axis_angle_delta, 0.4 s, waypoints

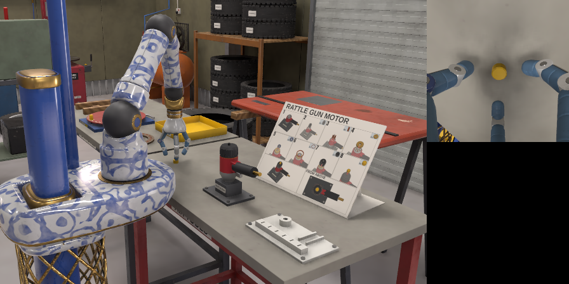R 388 303 39, -1 -1 -100, 61 -79 0, 66, tips 0 -41 147, 36 20 147, -35 20 147. Base. Camera -423 -1263 637, 51 81 -30, 85 -53 0

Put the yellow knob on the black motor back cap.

position: 0.0 0.1 -0.4; rotation: 0.79 -0.59 0.19 0.5; gripper: 6.0; thumb: 0.0 0.4 0.0; index: -0.4 -0.1 0.0; middle: 0.4 -0.2 0.0
base: 0.0 0.0 0.0
